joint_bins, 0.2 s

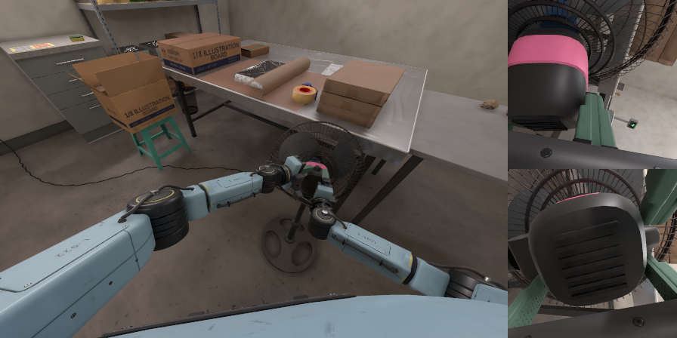R joints 7 38 -45 102 -44 -68 3, 474 -320 668, 86 -42 -28, 26 -12 96, 110. L joints 56 -10 -90 48 -17 4 -14, 506 -271 735, 37 -89 -27, 10 -25 96, 0. Torso joints 166. Camera 99 -9 1198, 68 -9 -73, -13 -99 0

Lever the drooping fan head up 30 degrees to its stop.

128 128 128 128 129 128 128 162 128 128 128 128 128 128 128 0 128
